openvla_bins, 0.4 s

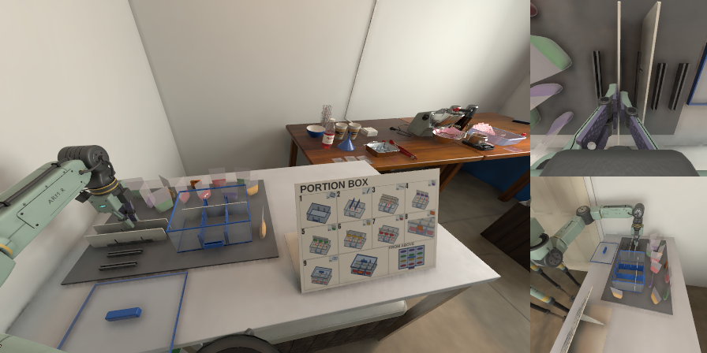R -451 153 590, 0 80 60, 13 59 -80, 2. Base. Camera 542, 0 -80 -60

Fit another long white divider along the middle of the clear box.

128 109 114 128 129 128 0 128 128 128
